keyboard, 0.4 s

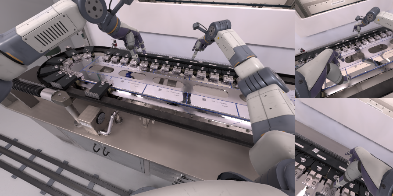R 303 343 722, -23 96 13, 27 -6 96, 72, tips 15 -12 123, 15 106 124, 6 44 75, -10 40 67, -22 38 63. L -28 220 447, 40 91 -13, -32 0 -95, 37, tips 15 -11 125, 15 -82 126, 6 -44 74, -10 -40 66, -21 -39 60. Base. Camera 460, 0 73 68, 100 0 0

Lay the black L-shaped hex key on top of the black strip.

R> d17 r4 s20 e2 l1 x25 thumb 0 18 -2 index 0 -20 -4 middle 0 0 -1 little 1 1 -4 L> x1
